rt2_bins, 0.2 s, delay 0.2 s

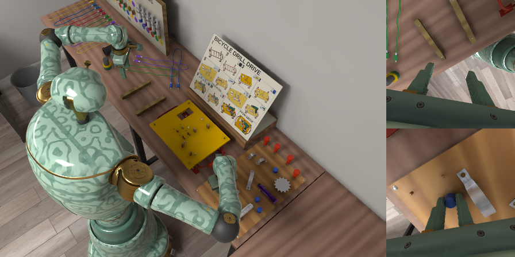R 366 -358 18, 0 0 -100, 93 -36 0, 20. L 406 302 226, 0 0 -100, -78 -63 0, 60. Base. Camera -129 -698 1349, 39 40 -83, 72 -70 0

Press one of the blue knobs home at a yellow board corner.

0 128 128 134 128 128 128 255 128 128 128 128 128 128 115 128 128 128
